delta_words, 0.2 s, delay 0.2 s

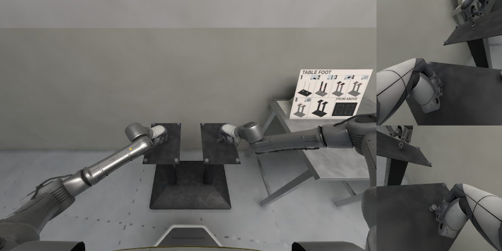R 202 679 490, -5 100 7, -57 -9 82, 0, tips 22 48 87, 18 55 135, 7 47 80, -11 44 71. L -145 677 481, 6 100 8, -58 10 -81, 0, tips 22 -47 87, 18 -64 138, 6 -47 80, -11 -43 72. Base. Head 0 48. Camera 1403, 0 75 67, 100 0 0

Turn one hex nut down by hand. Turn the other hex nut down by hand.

R left 12 near 15 tipaway 0t500500500i501496499m500500501r500500500 L left 24 down 2 away 4 tipaway 0t500500500i501513497m500500501r500501501 B500500501 E499500
